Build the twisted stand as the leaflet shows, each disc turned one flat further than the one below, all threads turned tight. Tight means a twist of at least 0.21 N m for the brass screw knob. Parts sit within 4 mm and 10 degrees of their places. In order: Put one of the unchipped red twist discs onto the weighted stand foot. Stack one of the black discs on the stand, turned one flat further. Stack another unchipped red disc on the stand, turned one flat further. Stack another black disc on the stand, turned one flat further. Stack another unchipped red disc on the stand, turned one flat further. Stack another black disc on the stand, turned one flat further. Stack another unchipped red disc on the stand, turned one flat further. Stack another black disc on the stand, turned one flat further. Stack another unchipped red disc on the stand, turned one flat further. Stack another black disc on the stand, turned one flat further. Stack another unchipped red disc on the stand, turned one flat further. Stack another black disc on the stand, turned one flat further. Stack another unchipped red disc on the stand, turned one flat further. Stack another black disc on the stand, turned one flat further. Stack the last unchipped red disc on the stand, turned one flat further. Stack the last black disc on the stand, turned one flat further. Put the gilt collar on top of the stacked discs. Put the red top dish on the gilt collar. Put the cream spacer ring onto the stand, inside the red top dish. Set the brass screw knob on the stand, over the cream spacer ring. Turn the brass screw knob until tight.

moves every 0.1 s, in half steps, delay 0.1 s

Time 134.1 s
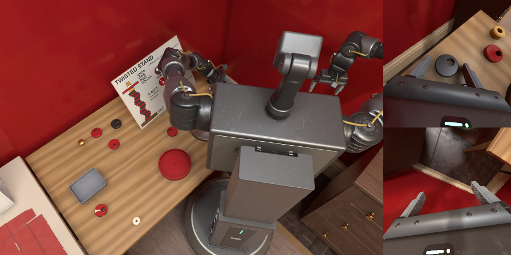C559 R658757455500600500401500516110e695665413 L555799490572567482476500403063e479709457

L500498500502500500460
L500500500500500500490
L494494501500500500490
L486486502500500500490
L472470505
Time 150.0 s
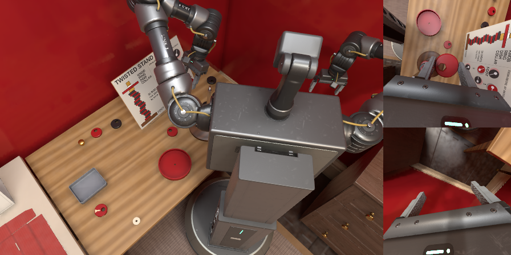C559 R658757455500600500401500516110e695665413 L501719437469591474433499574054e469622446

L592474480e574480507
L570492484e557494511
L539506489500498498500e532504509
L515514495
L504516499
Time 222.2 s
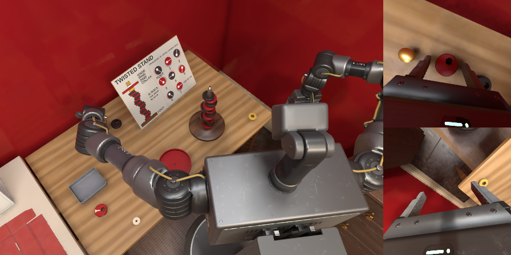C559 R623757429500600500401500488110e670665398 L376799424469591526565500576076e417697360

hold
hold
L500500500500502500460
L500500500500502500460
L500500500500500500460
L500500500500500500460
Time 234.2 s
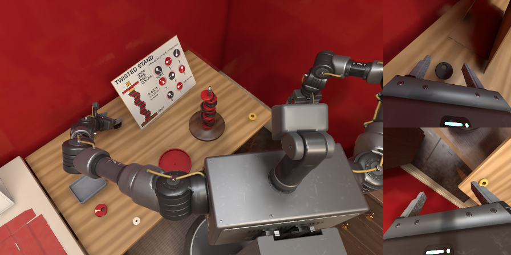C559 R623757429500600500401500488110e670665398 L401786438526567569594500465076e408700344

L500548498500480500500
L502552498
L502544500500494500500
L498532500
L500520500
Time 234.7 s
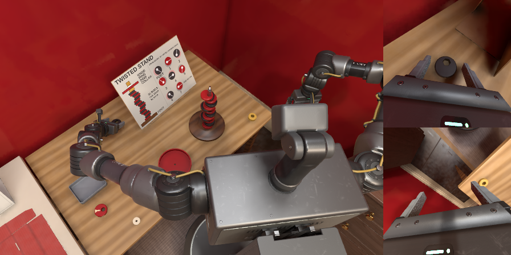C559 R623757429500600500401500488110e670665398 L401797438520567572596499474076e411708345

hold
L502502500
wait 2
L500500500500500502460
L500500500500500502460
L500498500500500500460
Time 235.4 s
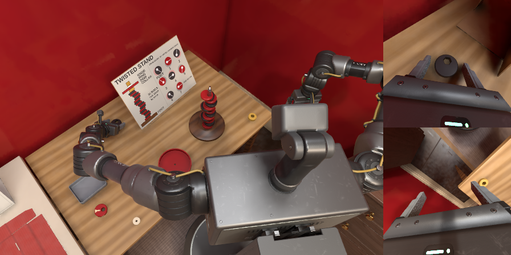C559 R623757429500600500401500488110e670665398 L401799438519567572597500474076e412709345

hold
L500500500500500500460
L500500500500500500490
L499496496500500500490
L498488486500500500490
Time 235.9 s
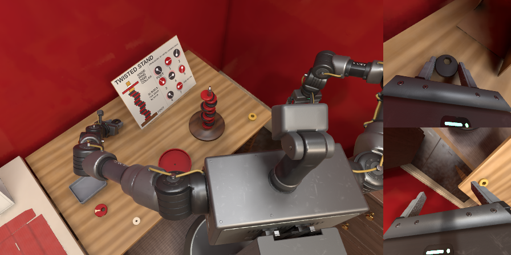C559 R623757429500600500401500488110e670665398 L401798438519567572597500474054e412709345

L495472472500502500500
L496456456500504500500
L508442442500506500500
L525432433500510500500e452428433
L547426433500514498500
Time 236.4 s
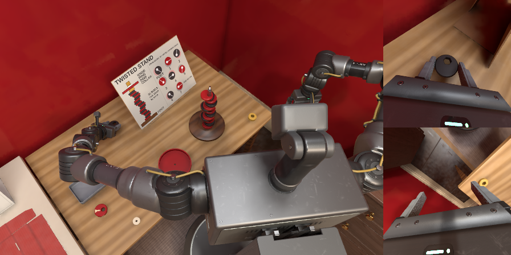C559 R623757429500600500401500488110e670665398 L401789428521567571596501471054e402696332

L569424441500516498500
L584426457500516498500
L595426473500518498500
L602426489500518498500
L606428504500518500500
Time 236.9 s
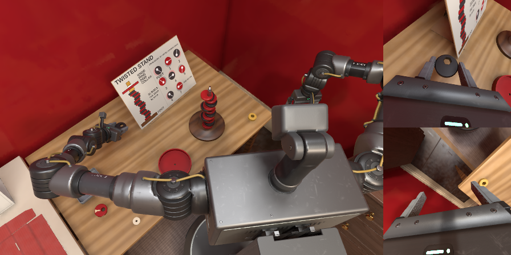C559 R623757429500600500401500488110e670665398 L421770417531567568591500459054e396683319

L608428514500518500500
L609430522500518500500
L610430526500518498500e507482543
L608432526500518500500e511480553
L606432524500518500500e514478558
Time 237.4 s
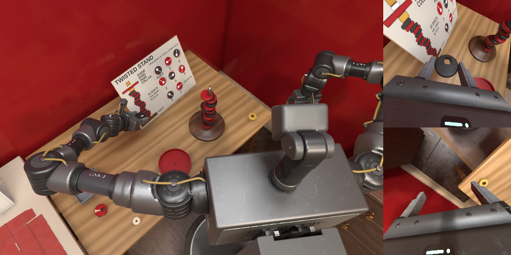C559 R623757429500600500401500488110e670665398 L448752421541567562584500445054e397679326

L607430522500516500500e517474562
L607430522500514500500
L607432520500514500500
L609432518500514500500
L607430518500512500500
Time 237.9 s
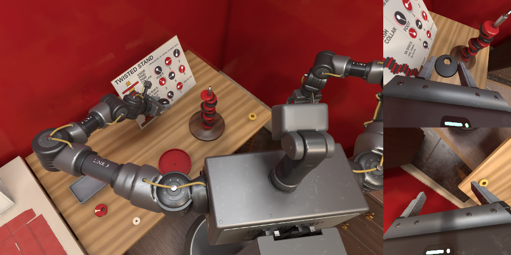C559 R623757429500600500401500488110e670665398 L476734427548567556576500435054e403672343

L606432516500510500500
L608432516500510498500e550452577
L608436516500510500500e556448576
L610440515500510500500
L600454513
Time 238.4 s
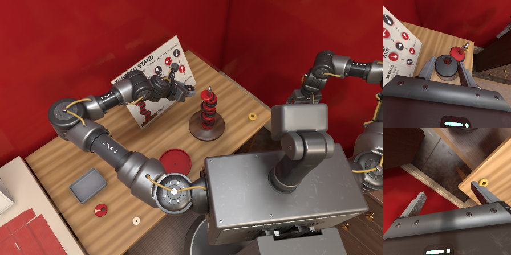C559 R623757429500600500401500488110e670665398 L503717431553567552569500428054e416661363

L579478509500504500500
L554498507
L529514503500502500500
L510520500
L502520500
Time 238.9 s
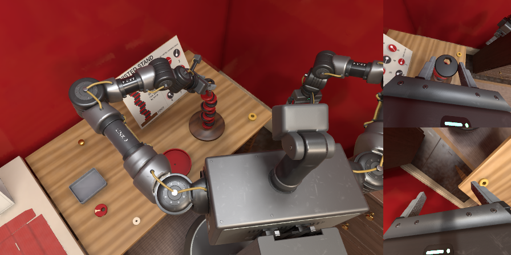C559 R623757429500600500401500488110e670665398 L519715433555567550567500426054e425660372

L500514500
hold
hold
hold
L500502500
L500506500
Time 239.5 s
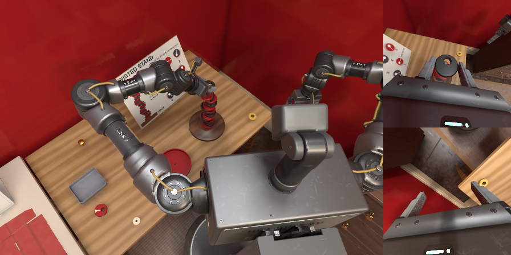C559 R623757429500600500401500488110e670665398 L519717433555567550567500426054e425661372

L500510500
L498512500
L498512500
L498512498500502500500
L500512498
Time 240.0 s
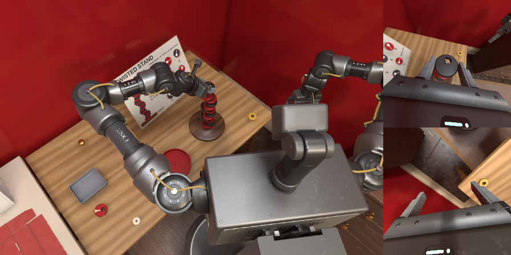C559 R623757429500600500401500488110e670665398 L519720433555567550567500426054e425663372

L500512500
L500512500
L500512500
L500510500
L500508500
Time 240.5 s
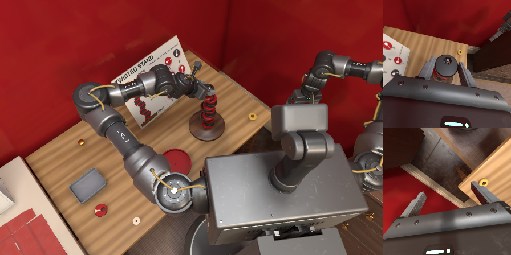C559 R623757429500600500401500488110e670665398 L519723433555567549566500425054e424666372

L500506500
L500506500
L500506500
L500506498
L500506498
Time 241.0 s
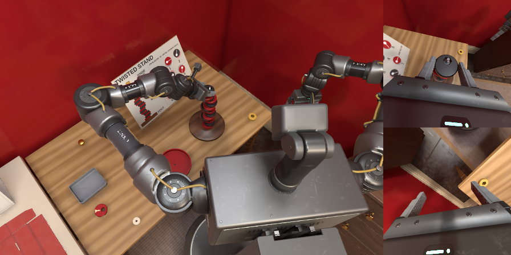C559 R623757429500600500401500488110e670665398 L519725433555567549566500425054e424667373

L500508500
L500512500
L500510500
hold
hold
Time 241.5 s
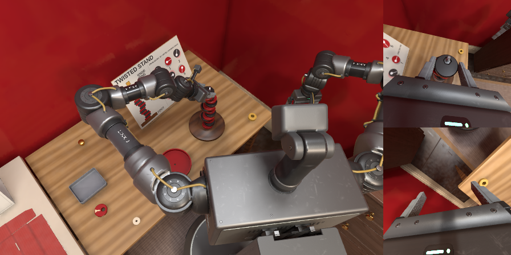C559 R623757429500600500401500488110e670665398 L519727433555567549566500425054e424669373

hold
L500504500
L500512500
L500520500e503508504
L500524498e503510504
L500520498
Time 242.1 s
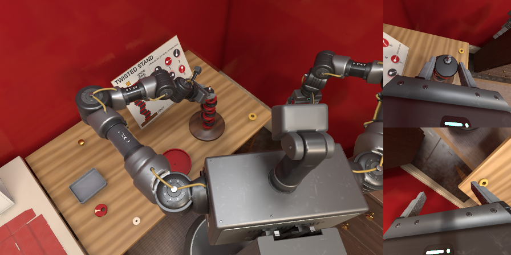C559 R623757429500600500401500488110e670665398 L519730433555567549566500425054e425670373

L500514498500500500522
hold
hold
L500500500
hold
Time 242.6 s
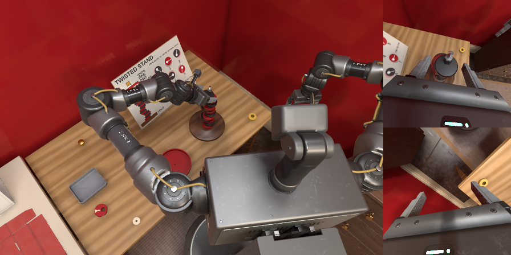C559 R623757429500600500401500488110e670665398 L519732433555567549566500425076e425671373

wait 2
L493492493
L488482488
L483470487
L488464490500498498500
L505454505500494500500
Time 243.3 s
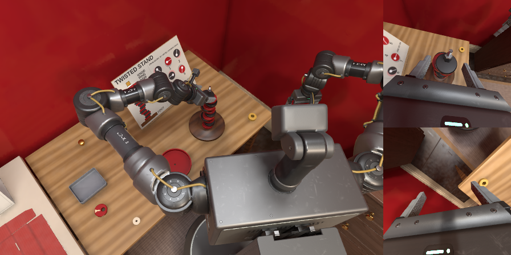C559 R623757429500600500401500488110e670665398 L516728431555567549566500425076e422668370

L528446522500492500500
L558444541500488500500
L580452551500486500488e584452561
L593468547500484500500
L596490536500484500500
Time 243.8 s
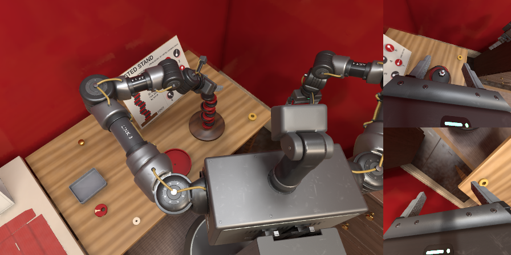C559 R623757429500600500401500488110e670665398 L528716439551567554573500432076e438658382

L599516523500482500500
L602538513500482500500
L600560503500480502500
L595574500502480502500e625534541
L587588497502482500500
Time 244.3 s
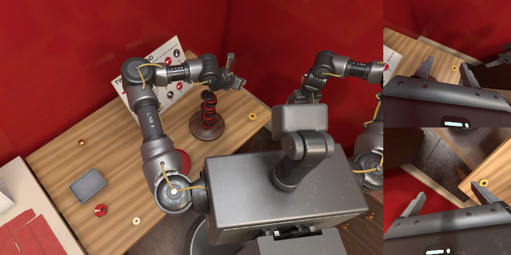C559 R623757429500600500401500488110e670665398 L554724444541567562583500445064e468662395

L575598499500482500500
L565608501500482500500
L556612505502484500500
L550618506502484500500
L544620507500486500500
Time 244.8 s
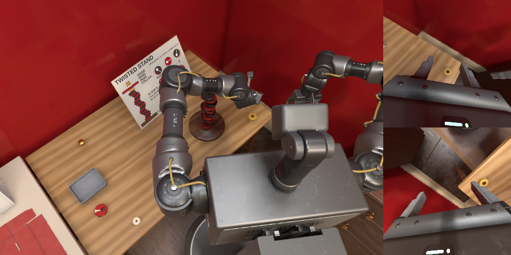C559 R623757429500600500401500488110e670665398 L572750445531567567591500458064e492682398

L538620506500488500500e566578484
L529616505500490500500
L521600504502492500500
L511582502
L502556500500498500500
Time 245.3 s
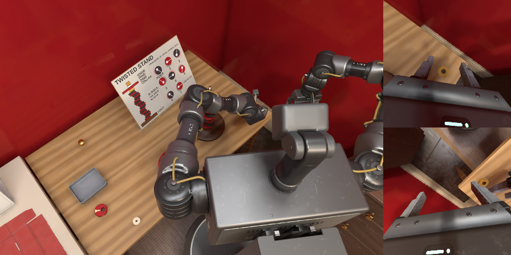C559 R623757429500600500401500488110e670665398 L580777447525567570594500467064e506699393

L498536498
hold
L500506500
hold
hold
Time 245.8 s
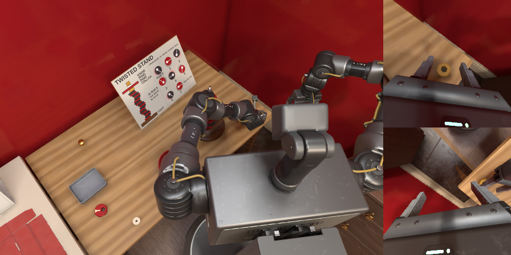C559 R623757429500600500401500488110e670665398 L581784447524567570594500467064e508702392

hold
hold
hold
L498500498
hold
L498500500
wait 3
L500508498500502500500
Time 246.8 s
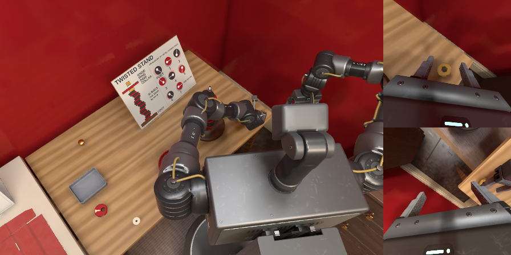C559 R623757429500600500401500488110e670665398 L580784447524567570594500467064e507702392

L499518496500504500500e493516495
L497536496500506500500e490534490
L498548498e491546483
L500550498e497548480
L500542498
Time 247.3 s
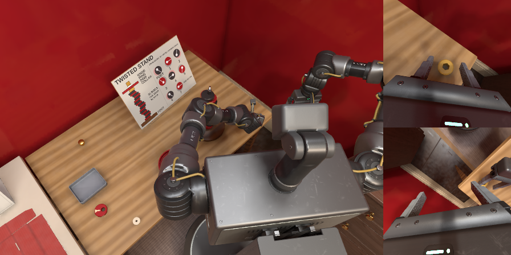C559 R623757429500600500401500488110e670665398 L580793446527567569593500464064e506711389

L500530498
L502520498
hold
hold
L498500500500502500500
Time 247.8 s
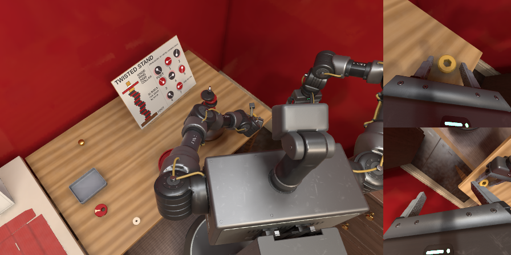C559 R623757429500600500401500488110e670665398 L580798446527567569593500464064e508714387

hold
hold
L500498500500500500460
L500498500500500500460
L500500500500500500460
hold
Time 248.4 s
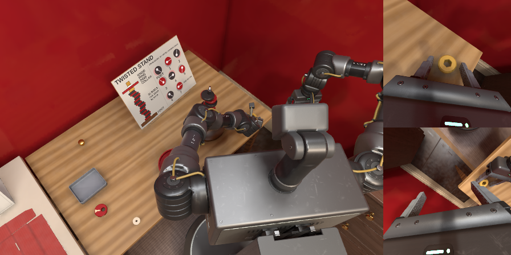C559 R623757429500600500401500488110e670665398 L580798446527567569593500463064e507714388

hold
hold
L500500498500500500460
L500500498500500500460
L500500500500500500490
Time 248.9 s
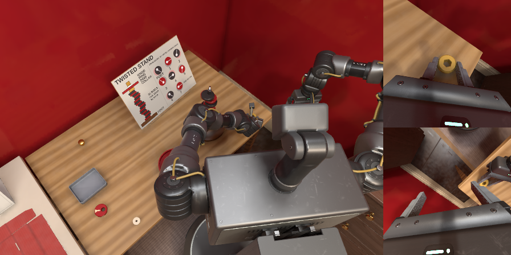C559 R623757429500600500401500488110e670665398 L580798446527567569593500463042e507714387

L500500500500500500490
L497496496500500500490
L494488489
L488472480
L485456470
L477434472500498500500
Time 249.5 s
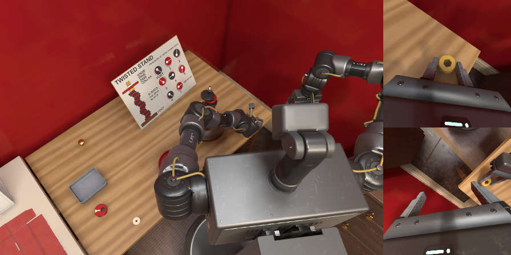C559 R623757429500600500401500488110e670665398 L578793442527567569593500463042e502711390

L472412480500496500500
L468394493500496500500
L466386506500496500500
L464382514500494500500
L462380517500494500500
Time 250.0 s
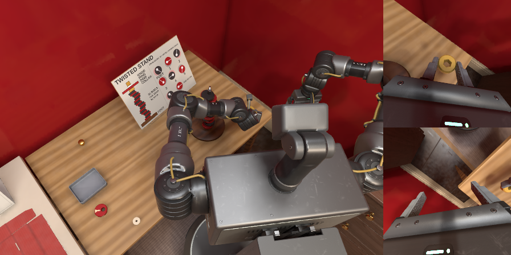C559 R623757429500600500401500488110e670665398 L570767441525567570594500466042e489700395

L460380517500492500500e476444514
L458382517500492500500
L456384514500492502500
L448384507500492502500e482402513
L441392498500492500500e475366508
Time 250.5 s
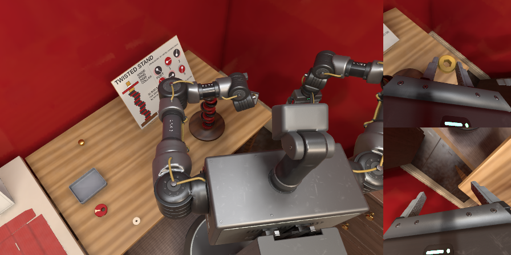C559 R623757429500600500401500488110e670665398 L559737444521566572596500472042e482683398

L431400490498492500500e467346498
L418412482498492500500e452346482
L407424478498492500500e446348467
L396438473498492500500e432372457
L390450472498492500500e415416456
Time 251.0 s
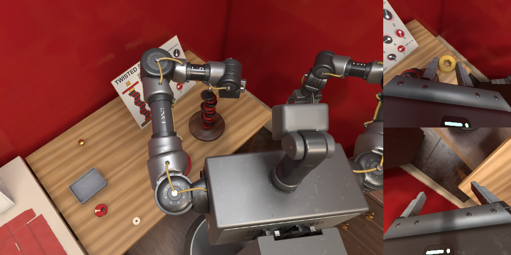C559 R623757429500600500401500488110e670665398 L538716439517566573598500478042e470646392

L398466475498494500500
L418488482
L445508489498496500500
L473520495
L489524498
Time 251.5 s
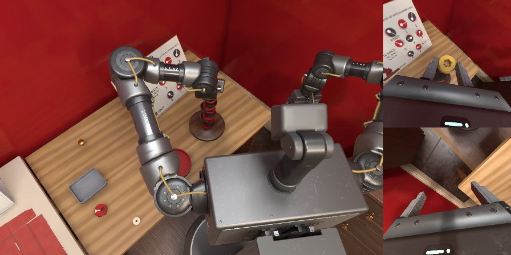C559 R623757429500600500401500488110e670665398 L520713435514567573598499481042e454643386

L498522498
L498516498
hold
hold
hold
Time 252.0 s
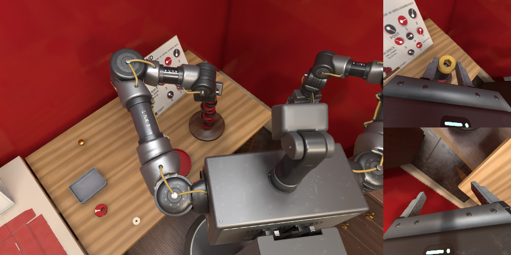C559 R623757429500600500401500488110e670665398 L519716435514567573598500482042e453646387

hold
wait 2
L500506500
L500510500
L500512500
L500512500
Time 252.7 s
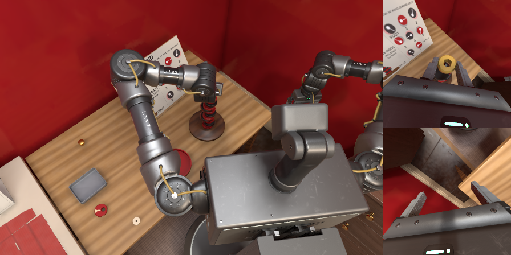C559 R623757429500600500401500488110e670665398 L519718435514567573598500482042e453647387

L500512500
L500512500
L500510500
L500512500
L500512500
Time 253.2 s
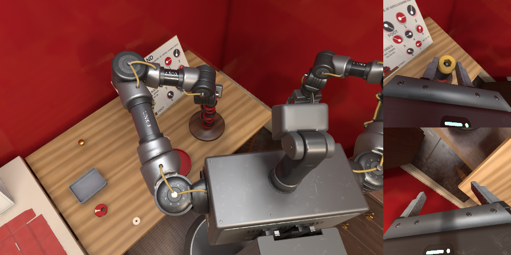C559 R623757429500600500401500488110e670665398 L519721435514567573598500482042e453650388

L500512500
L500508500
L500506500
L500506500
L500506498
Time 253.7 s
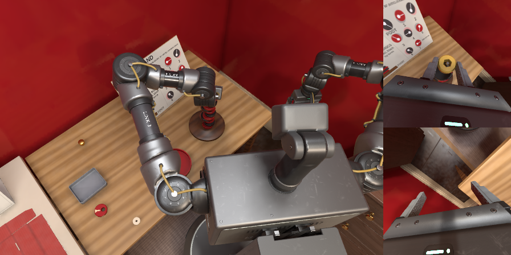C559 R623757429500600500401500488110e670665398 L519723435514567573598500482042e453652389

L500506498
L500506500
L500508500
L500510500
L500512500
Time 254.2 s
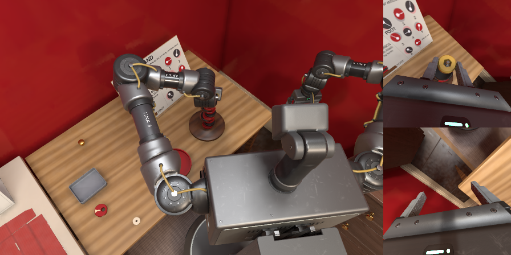C559 R623757429500600500401500488110e670665398 L519725435514567573598500482042e453654389

L500512500
L500512500
L500512500
L500510500
hold
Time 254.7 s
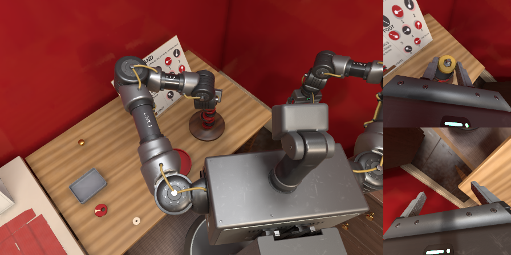C559 R623757429500600500401500488110e670665398 L520728435514567573598500482042e453656390

hold
L500500500500500500520
hold
hold
hold
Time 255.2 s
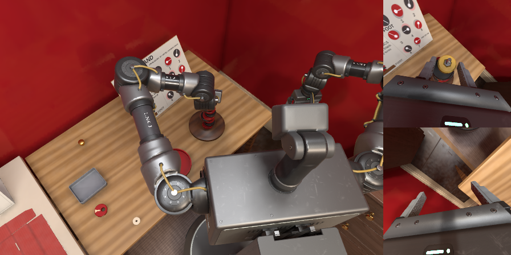C559 R623757429500600500401500488110e670665398 L519729435514567573598500482062e453656390

L500500498
L499494492
L495486485
L495478470498500500500e509460494
L495478458496500501500e521440492
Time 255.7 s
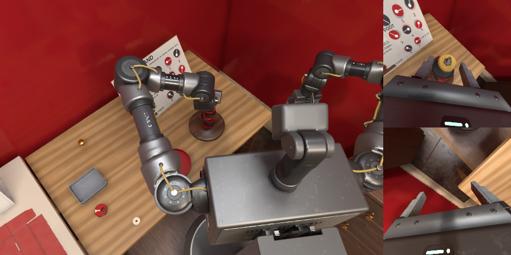C559 R623757429500600500401500488110e670665398 L519727433514567573598500482062e454653389

L493494446490496504500e536434496
L489518437485494505500e549444500
L485552427474490504500e556462505
L482580420466486504468e549494512
L474594417458484505500
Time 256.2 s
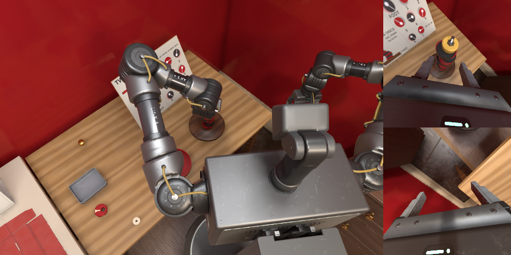C559 R623757429500600500401500488110e670665398 L516732417509577564599500487062e465642390

L466596419456484506500
L456594420454484504500
L452592421456484502500
L452592423457486499500
L456596422457486499500e446578495
